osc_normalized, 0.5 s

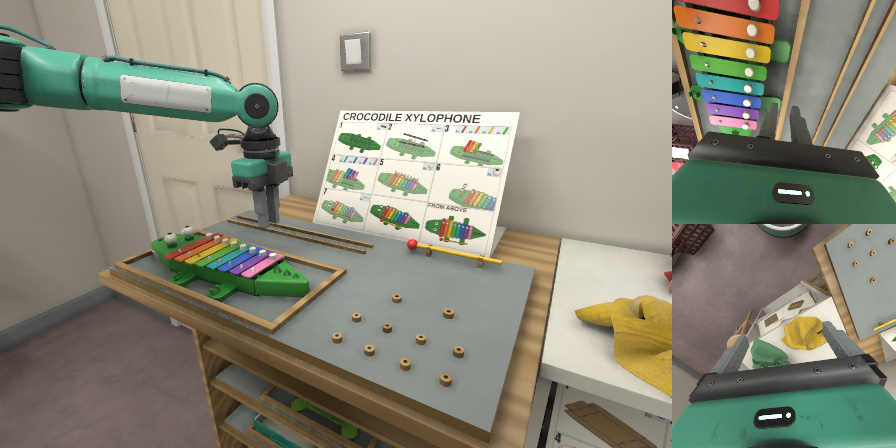R 577 -153 282, 0 0 -100, 10 100 0, 110. L 523 481 95, 0 0 -100, 96 29 0, 19. Base. Camera 197 -109 336, 60 71 -36, 76 -65 -4

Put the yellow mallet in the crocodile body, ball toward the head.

[0.000, 0.000, 0.000, 0.000, 0.000, 0.000, -1.00, 0.499, -0.563, -0.001, 0.002, 0.007, 0.014, 0.65, 0.000, 0.000, 0.000]
